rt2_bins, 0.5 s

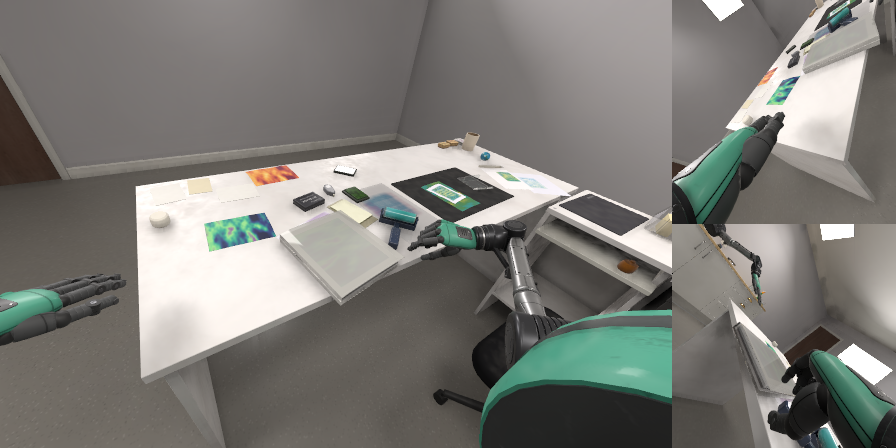R 455 -540 50, 51 40 -76, 32 74 60, 27, tips 15 17 124, 15 76 125, 6 43 74, -10 40 66, -21 39 60. L 518 151 87, 7 -7 -100, -75 66 -10, 30, tips 56 -104 74, 27 -143 97, 5 -154 102, -17 -145 97, -39 -121 87. Camera 164 -49 498, 65 -47 -60, -52 -85 10

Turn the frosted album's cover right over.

0 132 147 119 128 128 128 181 128 128 128 128 128 128 128 128 128 128 128 128 128 128 128 128 128 128 130 127 128 174 128 128 128 128 128 128 128 128 128 128 128 128 128 128 128
